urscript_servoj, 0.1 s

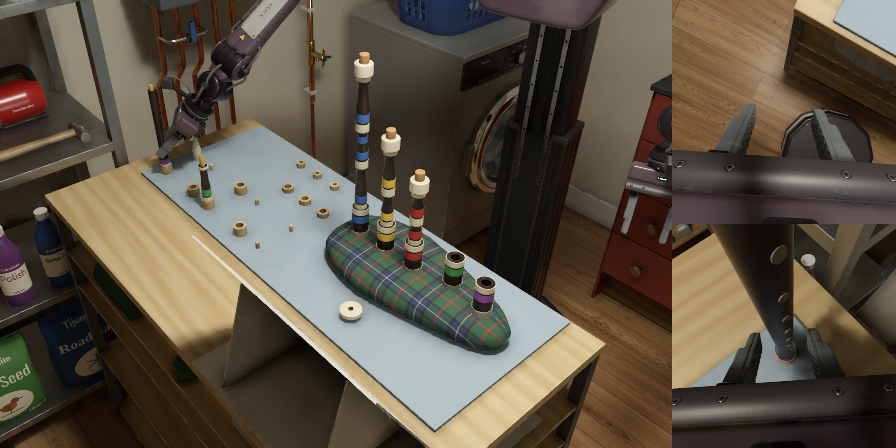R joints 56 53 -117 36 -9 -8 142, 538 -696 80, 47 -49 -73, -72 -69 0, 45. L joints 59 98 -122 131 -9 -38 100, 259 351 142, 34 6 -94, 18 -98 0, 56. Torso joints 927. Base. Camera 1388 502 903, -63 -49 -60, -61 79 0
servoj([0.9846, 0.9245, -2.0337, 0.6300, -0.1614, -0.1447, 2.4730]) # right
rq_move(150) # right
servoj([1.0283, 1.7106, -2.1301, 2.2868, -0.1502, -0.6606, 1.7483]) # left
rq_move(125) # left
set_torso([0.927])
set_base([0.000, 0.000, 0.0000])

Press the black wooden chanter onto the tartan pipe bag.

servoj([0.9841, 0.9231, -2.0326, 0.6277, -0.1626, -0.1432, 2.4726]) # right
rq_move(243) # right
